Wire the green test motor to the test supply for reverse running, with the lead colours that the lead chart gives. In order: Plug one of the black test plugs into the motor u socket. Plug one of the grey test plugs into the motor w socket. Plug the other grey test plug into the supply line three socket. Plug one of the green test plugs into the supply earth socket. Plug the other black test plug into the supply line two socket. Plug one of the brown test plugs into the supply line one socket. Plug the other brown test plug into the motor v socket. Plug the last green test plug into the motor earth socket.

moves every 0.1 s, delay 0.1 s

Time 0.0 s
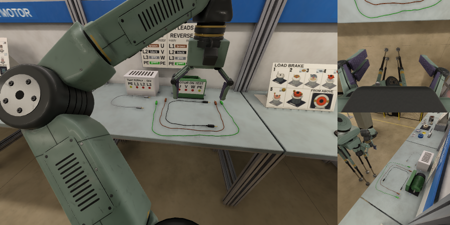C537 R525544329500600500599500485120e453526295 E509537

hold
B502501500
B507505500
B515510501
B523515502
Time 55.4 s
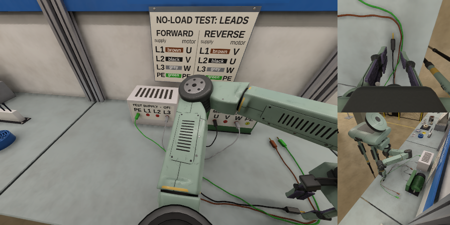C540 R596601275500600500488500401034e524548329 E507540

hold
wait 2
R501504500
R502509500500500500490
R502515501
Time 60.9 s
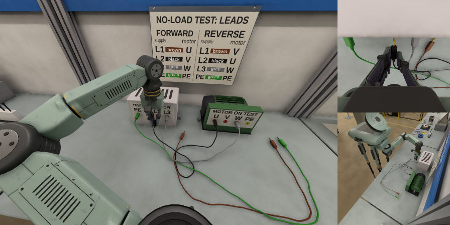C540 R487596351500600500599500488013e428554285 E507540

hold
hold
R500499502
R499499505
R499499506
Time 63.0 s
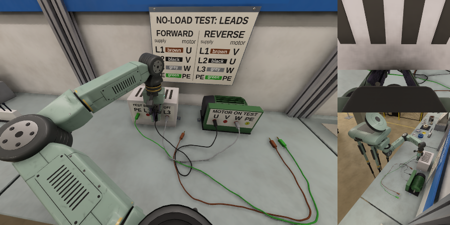C540 R488596360500600500599500488013e431554292 E507540

hold
R501500503502500500500
R500500500501500500500
R500500499500500500500
R500500498
hold
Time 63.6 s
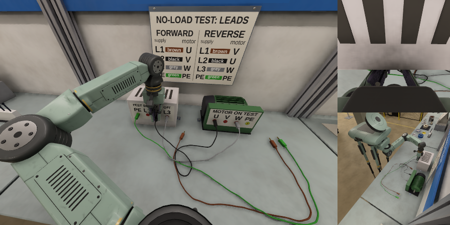C540 R488596359500600500599500488013e431554291 E507540

hold
hold
R500500500500500500500
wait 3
R500500499500500500521
hold
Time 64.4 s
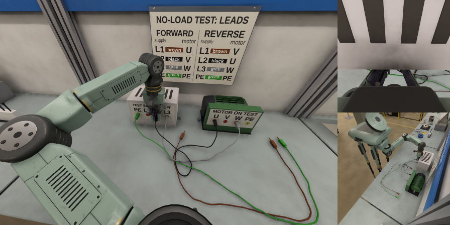C540 R488596359500600500599500488013e431554291 E507540

hold
hold
hold
hold
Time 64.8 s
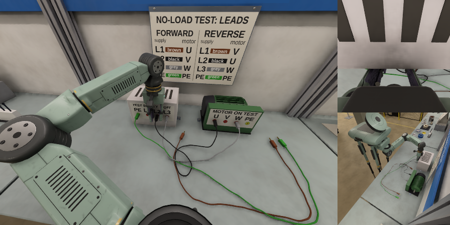C540 R488596359500600500599500488034e431554291 E507540

R500499499
R499496496
R499492491499500500500
R500486485499501500500
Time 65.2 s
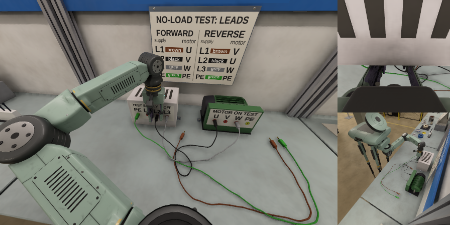C540 R488595358500600500599500488034e431554290 E507540

R506483482500503500500
R517486483500506500500
R530493485499509500500
R545498487499514500500
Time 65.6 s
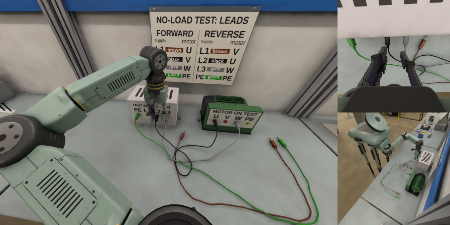C540 R492589351500600500598500482034e431551288 E507540

R553504488500516500500
R549512489500515500500e518499525
R539520491500512499500e515503521
R524525495500508499500
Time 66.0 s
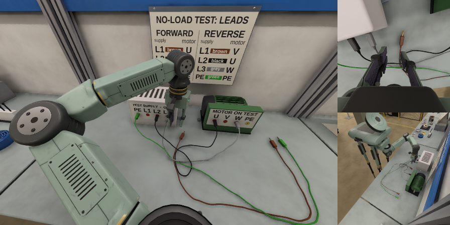C540 R513592346499600500592501461034e438550298 E507540

R512524497500504499500
R504516499
R501508500
R500503500
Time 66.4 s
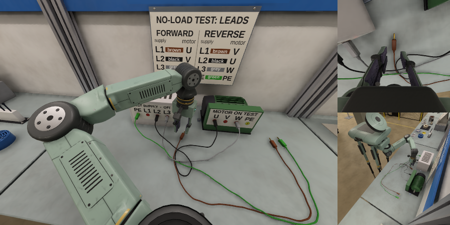C540 R518601345500600500590500456034e439553302 E507540

hold
hold
R500504500
R500509500500500500494
R501515501
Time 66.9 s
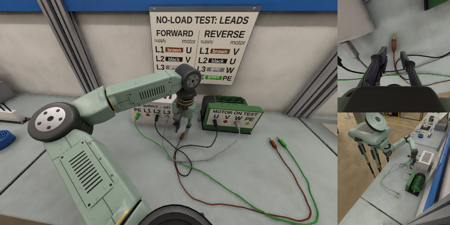C540 R518602345500600500590500456034e439554302 E507540

R501520501
R501521500
R500518500
R500514500
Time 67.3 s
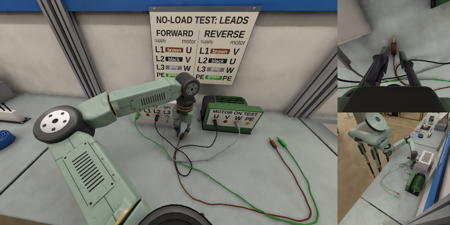C540 R518610345500600500590500456028e439558303 E507540

R500509500
hold
hold
R500500500500501500472
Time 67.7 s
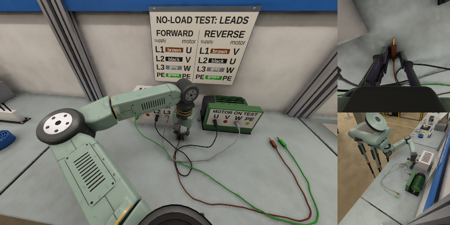C540 R518614345500600500590500456028e438560304 E507540

R500500500
hold
hold
hold
hold
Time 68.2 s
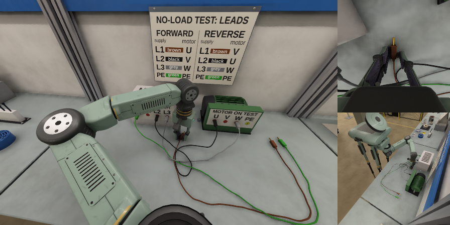C540 R518614345500600500589500455028e438560304 E507540

hold
hold
hold
hold
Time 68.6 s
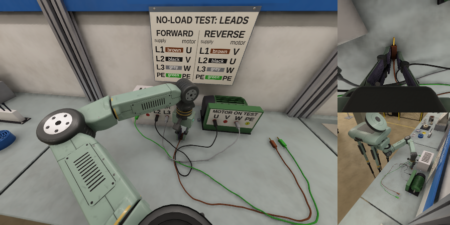C540 R518614345500600500589500455014e438560304 E507540

hold
hold
R500497499
R499491498
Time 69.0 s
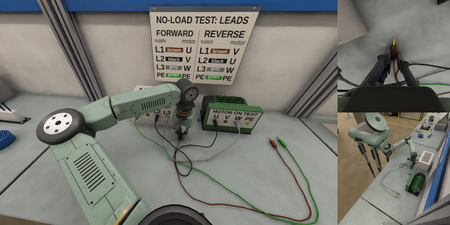C540 R518614345500600499589500455013e438560304 E507540

R498479495500499500500
R495468491
R484459489500497500500
R471458489500494501500
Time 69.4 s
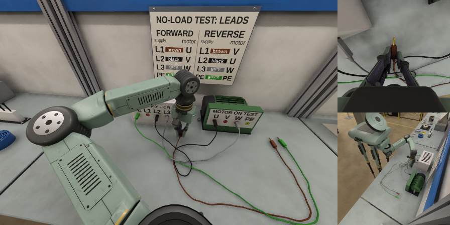C540 R517603342500600500590500456013e438556301 E507540

R456466492499490500500e480489464
R446478495499488500500e477496459
R442490498499488500500e477504459
R441498502500487501500
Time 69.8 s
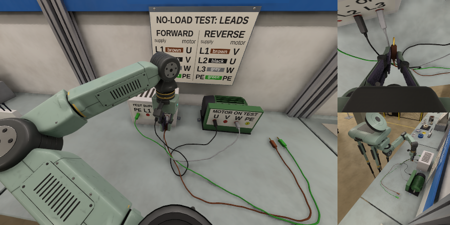C540 R497590339501600500595499470013e430552287 E507540

R446505510500488501500e488500469
R456510518500490501500e495491478
R471513524500493501500e501493496
R486513525500496501500e503502511
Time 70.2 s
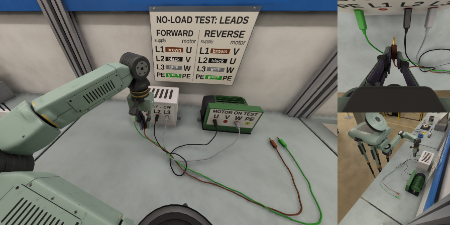C540 R476593344500600500599500486013e424552273 E507540

R496510519e503504513
R500506511
R501503505
R501501502
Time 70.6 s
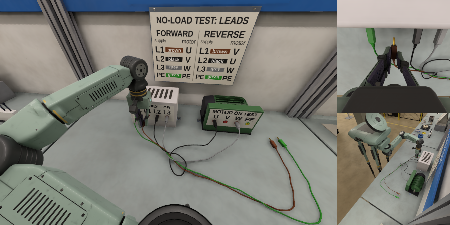C540 R474597351500600499599500488013e425553277 E507540

hold
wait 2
R501500502
R501500505
R501500506
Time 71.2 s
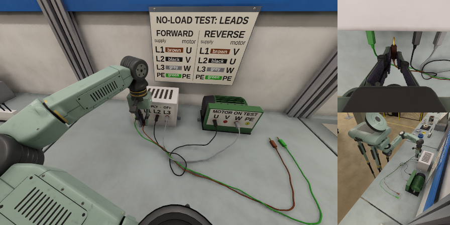C540 R474597351500600500599500488013e425553278 E507540

R501500506
R501501506
R501501505
R500500505
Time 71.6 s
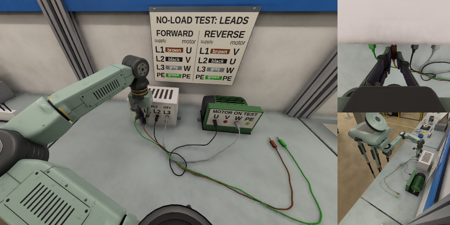C540 R475597354500600499599500488013e426553280 E507540

R500500506
R501500506
R501500506501501500500
R501500506
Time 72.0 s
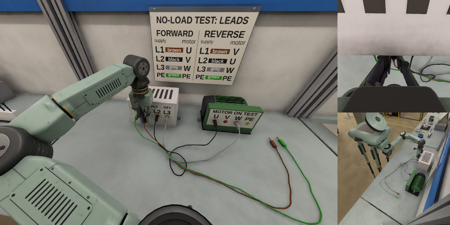C540 R475597356500600499599500488013e427553282 E507540

R501500506
R501500507
R502500507501500499500
R502500507
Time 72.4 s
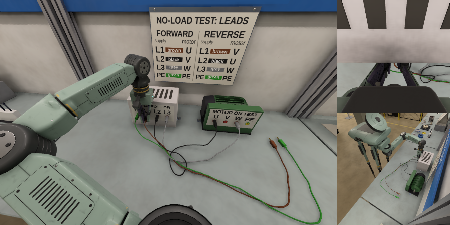C540 R475597359500600500599500488013e428553284 E507540

R502500508502500500500
R502501510
R502501510
R501500507502500499500
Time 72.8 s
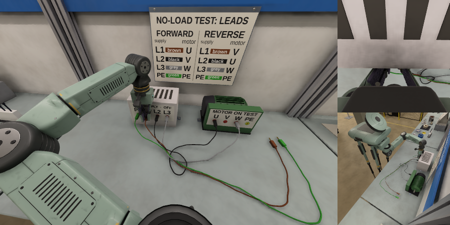C540 R475597361499600500599501488013e428553286 E507540

hold
hold
R501500504502500500500
R501500500501500500500
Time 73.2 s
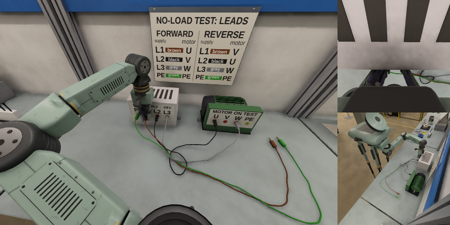C540 R475597361500600500599500488013e428554286 E507540

R501500499
R500500498
hold
hold
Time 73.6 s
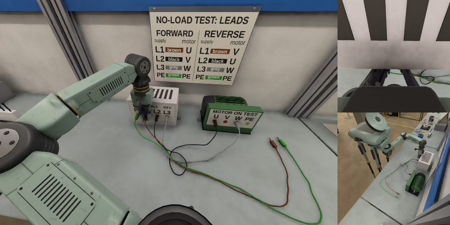C540 R475597360500600501599500488013e428553285 E507540

hold
R501500498499500500521
hold
R500500499
hold
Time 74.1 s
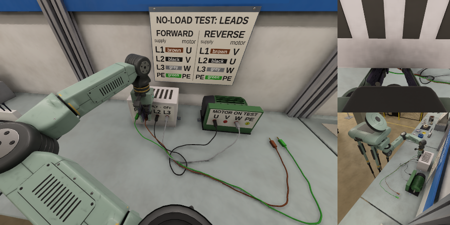C540 R476597360500600500599500488023e428553285 E507540

hold
hold
R500498498
R500495496
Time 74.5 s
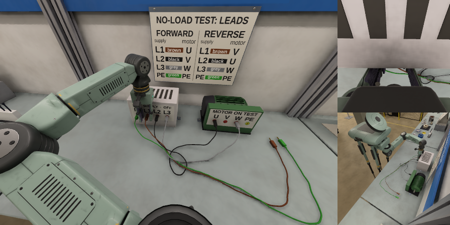C540 R475597360500600500599500488034e428553285 E507540

R500489490
R501483484
R509482482
R524487485
